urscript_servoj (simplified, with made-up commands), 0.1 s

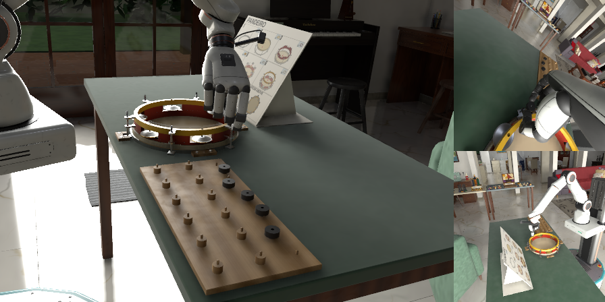R joints 3 32 102 -58 80 112, 558 -151 55, 0 2 -100, -47 -88 -1, 13, tips 25 42 154, 24 91 156, 9 61 101, -14 58 87, -31 57 79. Torso joints 489. Base. Camera -146 -936 426, 61 69 -38, 76 -64 6
servoj([0.0521, 0.5617, 1.7853, -1.0101, 1.3935, 1.9631])
rq_move(230)
set_thumb([0.025, 0.042, 0.154])
set_index([0.024, 0.091, 0.156])
set_middle([0.009, 0.061, 0.101])
set_ring([-0.014, 0.058, 0.087])
set_little([-0.031, 0.057, 0.079])
set_torso([0.489])
set_base([0.000, 0.000, 0.0000])

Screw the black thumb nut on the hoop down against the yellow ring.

servoj([0.0421, 0.4295, 2.0051, -1.1476, 1.0647, 1.8873])
rq_move(229)
set_middle([0.009, 0.062, 0.105])
set_ring([-0.014, 0.057, 0.094])
set_little([-0.030, 0.056, 0.084])
set_base([0.000, 0.000, 0.0002])
